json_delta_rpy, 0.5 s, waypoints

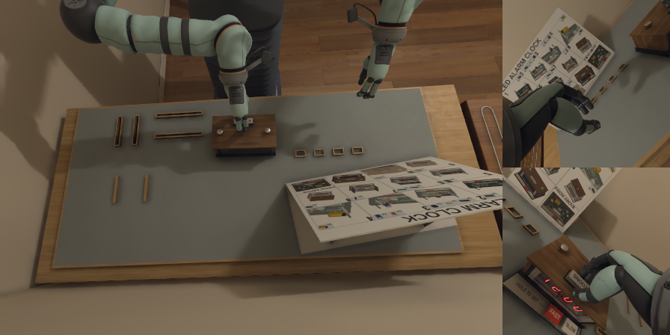R 520 9 98, 3 -1 -100, 100 -2 3, 23, tips 13 22 105, 20 57 106, 5 57 105. L 466 322 136, 0 0 -100, -100 9 0, 21, tips 13 -22 105, 20 -56 106, 5 -56 105. Base. Camera 813 46 682, -27 -3 -96, 5 100 -5

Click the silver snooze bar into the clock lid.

{"right": {"position": {"x": 7.8, "y": -0.3, "z": 16.6}, "rotation": {"roll": 0.3, "pitch": -2.8, "yaw": 0.0}, "grip": 0.29, "thumb": {"thumb_x": 0.2, "thumb_y": 0.1, "thumb_z": 0.0}, "index": {"index_x": 0.0, "index_y": 0.1, "index_z": 0.0}, "middle": {"middle_x": 0.0, "middle_y": 0.1, "middle_z": 0.0}}, "left": {"position": {"x": 0.1, "y": -0.2, "z": 0.0}, "thumb": {"thumb_x": -0.1, "thumb_y": 0.0, "thumb_z": 0.0}, "index": {"index_x": 0.0, "index_y": 0.1, "index_z": 0.0}, "middle": {"middle_x": 0.4, "middle_y": 0.5, "middle_z": -0.1}}, "base": {"forward": 0.1, "left": 0.0, "turn_left": 0.0}}
